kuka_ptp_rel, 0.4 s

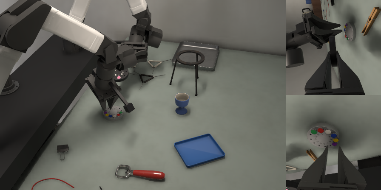R joints 51 39 92 48 66 -89, 299 38 44, -30 27 -92, -64 -76 -1, 21. L joints -13 27 130 44 18 -22, 294 193 113, 10 -95 -29, -3 29 -96, 12. Camera 647 -751 728, -22 77 -60, 97 25 -3

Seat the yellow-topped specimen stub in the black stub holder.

R: PTP_REL {A1 -0.05, A2 1.01, A3 2.99, A4 -4.46, A5 -0.92, A6 1.66}
L: GRIP(1.6)
